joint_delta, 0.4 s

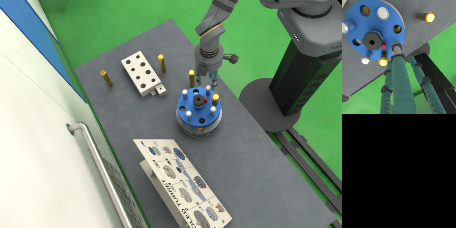R joints 17 -47 34 103 -14 51 -2, 534 144 229, 0 0 -100, 33 -94 0, 52. Torso joints 872. Base. Camera 729 670 1122, -1 -43 -90, -96 25 -11

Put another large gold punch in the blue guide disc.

R548539505518509472566500 B500500500
